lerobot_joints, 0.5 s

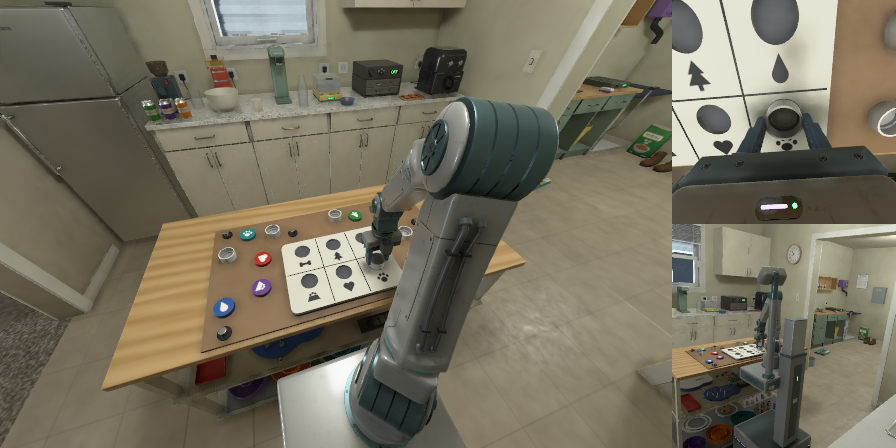R joints 45 16 24 130 -10 37 -13, 396 -145 58, 0 0 -100, -1 -100 0, 52. Torso joints 414. Base. Camera 2 125 650, 69 -22 -69, -30 -95 0
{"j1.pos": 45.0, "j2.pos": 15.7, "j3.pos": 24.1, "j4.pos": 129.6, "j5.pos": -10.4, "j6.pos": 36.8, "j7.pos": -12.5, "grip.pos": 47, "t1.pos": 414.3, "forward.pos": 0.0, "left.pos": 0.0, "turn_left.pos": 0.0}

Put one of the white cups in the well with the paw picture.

{"j1.pos": 44.1, "j2.pos": 17.3, "j3.pos": 23.3, "j4.pos": 130.1, "j5.pos": -11.6, "j6.pos": 34.8, "j7.pos": -11.0, "grip.pos": 62, "t1.pos": 414.6, "forward.pos": 0.2, "left.pos": 0.0, "turn_left.pos": 0.0}
